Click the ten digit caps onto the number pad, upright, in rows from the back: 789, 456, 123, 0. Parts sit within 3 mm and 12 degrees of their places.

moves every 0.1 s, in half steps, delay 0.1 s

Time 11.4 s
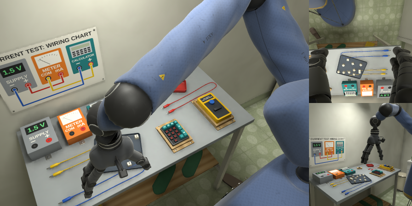C547 R476675339501600500409501460152t500408677i515590678m485590678e559568410

R502498498
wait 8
R500498500t500501500i500499500m500499500
R501498510504500502500t500509500i500491500m500491500e509488491
R500498522508502503500t500512500i500488500m500488500e522470478
R499496540517502507500t500511499i500489499m500489499e535452463
R498492558523502510500t500508499i500490499m500490499e535452463
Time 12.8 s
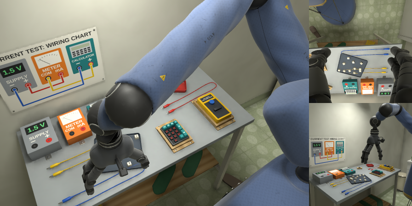C547 R475675342500600503408501460142t500417677i515581679m485581679e561565408

R498488574527504514500t500506500i500489500m500489500e536458467
R496484587531506516500t500506500i500488500m500488500
R497478590533506518500t500506500i500489500m500489500
R497472590535504517500t500507500i500495500m500495500
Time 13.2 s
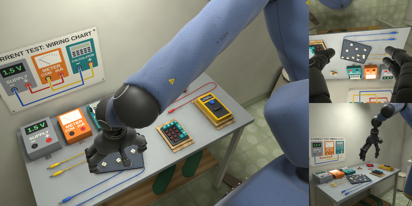C547 R474674357492598520407500463119t500426677i515568678m485568678e568556401

R496466587535504517500t500508500i500496500m500496500e531462456
R498464584535504515500t500504500i500499500m500499500e529464454
R500458580535504517500t500499500i500495500m500495500e527468456
R500454576533504518500t500501500i500499500m500499500e525472460
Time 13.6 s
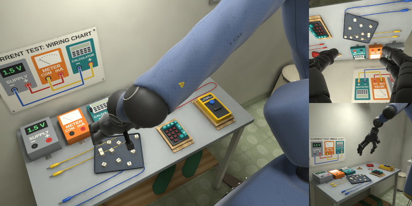C547 R473667377482588543406497465105t500434677i515562678m485562678e575548393

R501456566531504516500t500501500i500499500m500499500
R502462552525504512500t500506500i500497500m500497500
R501474536519502509500t500504500i500501500m500501500
R501482520513500507500
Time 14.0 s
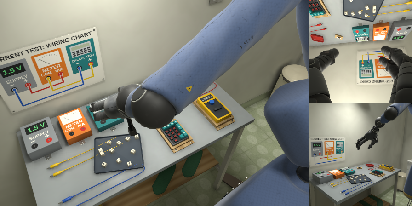C547 R473658393474574562406494467099t500437677i515559678m485559678e581543386

R503490508
hold
R500498498
hold
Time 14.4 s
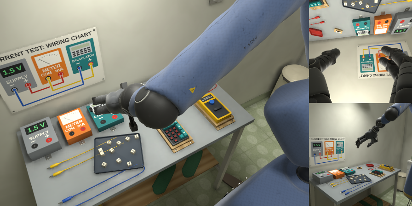C547 R473656395472571564406493467100t500438677i515560678m485560678e581543385

hold
hold
hold
R500498496
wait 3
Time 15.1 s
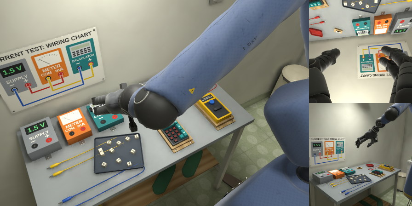C547 R473656395472571564406493467100t500438677i515560678m485560678e581543385

R500506498498500498500t500508500i500491500m500491500
R498518498495496492500t500511500i500488500m500488500
R494534500493486482500t500510500i500488500m500488500
R488548503490474473500t500507500i500488493m500488493e485522539
R482562503489460461500t500506498i500488487m500488487e479528546
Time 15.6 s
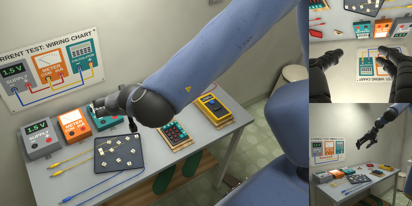C547 R472660394474575561407498463080t500447677i515550678m485550678e579544388

R480570503488446453500t500510490i500487483m500487483e474534550
R478574504488436451500t500512485i500489489m500489489e472538556
R478574504487434455500t500511485i500490495m500490495e472540554
R478574504485432459500t500509491i500490499m500490499e472542552
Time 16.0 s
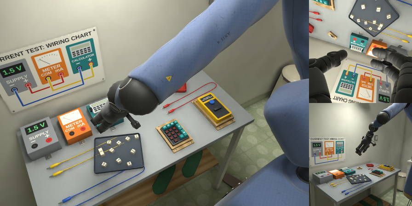C547 R469675395481587546430521432052t500459668i515533661m485533661e574551398

R478574504483430461500t500506496i500487499m500487499e472544550
R480574503481428465500t500505499i500494500m500494500e472546550
R480576505480428469500t500506500i500494500m500494500e471546546
R482576505478426474500t500507500e471548546
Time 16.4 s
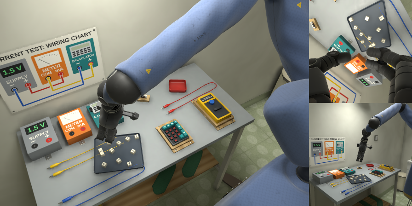C547 R464691396489595527478525406029t500469658i515521660m485521660e568559407

R482576503476424476500t500504500i500499500m500499500e469550542
R484576503479424482500t500502499i500498499m500498499e466548535
R486578503483424487500t500503500i500499500m500499500e466544525
R490578503487426493500t500505500e465542519
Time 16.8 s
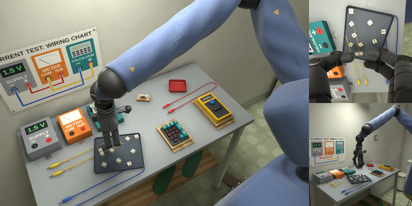C547 R460708396498600508534508406021t500475658i515519660m485519660e560569414

R492576501492430497500t500506500e468554532
R494564500496442498500t500502499i500498499m500498499e472550528
R496554500500454500500t500502500i500499500m500499500e476546526
R500536498502470502500e486536525
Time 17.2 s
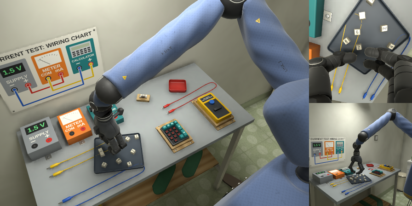C547 R459724397501600500575499434015t500480658i515518660m485518660e553579418

R502522498500484502500i500501500e492530525
R502510498e497518516
Re496508506
R500498498
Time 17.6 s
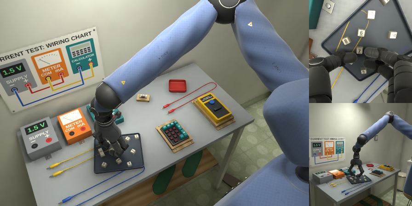C547 R458730397500600500584500446014t500481658i515517660m485517660e552584422

hold
hold
hold
R498510498
R496520496502500500500
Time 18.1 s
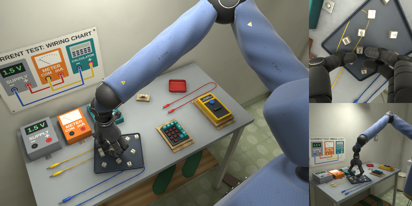C547 R458730397500600500584500445014t500481659i515518660m485517660e551584422

R498522496
R500512498
R502504500
hold
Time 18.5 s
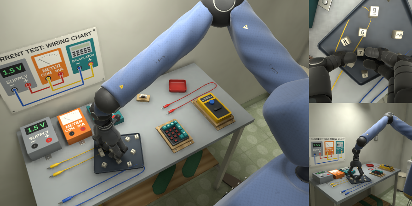C547 R458734397500600501584500446014t500481659i515518660m485517660e549587422

Rt500504500i500496500m500496500
Rt500505500i500495500m500495500
Ri500495500m500495500
Rt500504500i500495500m500495500
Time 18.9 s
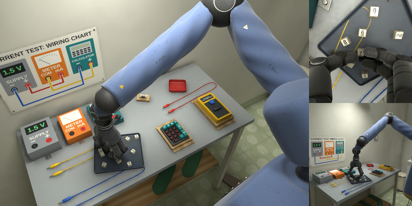C547 R458734397500600501584500446007t500484659i515515661m485513660e549587422

Rt500499500i500500499m500495500
Rt500500499i500499499m500500499
Rt500502498i500497498m500500499
Rm500500499
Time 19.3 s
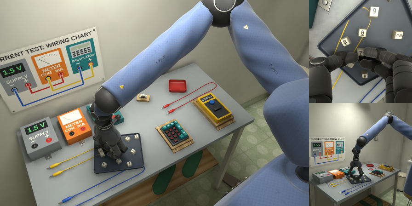C547 R458734397500600501584500446006t500484659i515515660m485510660e549587422

hold
hold
R504486500
R510472501500496500500
R531458508500486500500
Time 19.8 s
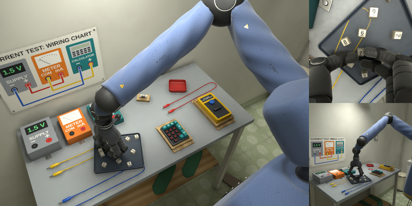C547 R458733397500600501584500446005t500484659i515515660m485510659e549586422

R553454516500474500500
R578456526500460500500
R595464533500450500500e581444514
R605474536500446500500e585446514
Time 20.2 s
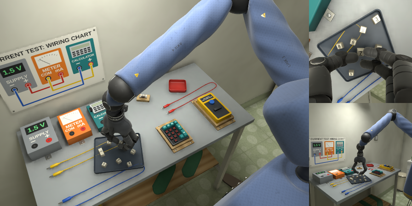C547 R470725401500600501594501466005t500484659i515515660m485510659e560577424

R607482538500444498500e583452514
R607488538500444498500e581460514
R605494536500444498500e579464514
R605500536500446498500e577470514
